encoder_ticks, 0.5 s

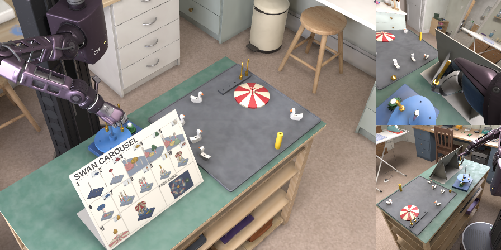R joints 20 121 -34 130 -77 21 -142, 378 -308 1005, 4 37 -93, 99 -10 0, 3, tips 13 29 105, 14 51 105, 6 38 54, -9 35 48, -18 35 44. Torso joints 621. Base. Camera 1019 -1246 2197, -26 62 -74, 92 39 0
2273,3423,1656,3531,1176,2290,430,3,13,29,105,14,51,105,6,38,54,-9,35,48,-18,35,44,621,0,0,2048

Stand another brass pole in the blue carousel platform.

2180,3374,1661,3519,1025,2235,494,0,14,38,102,15,43,103,6,38,54,-9,35,48,-18,35,44,621,0,0,2048
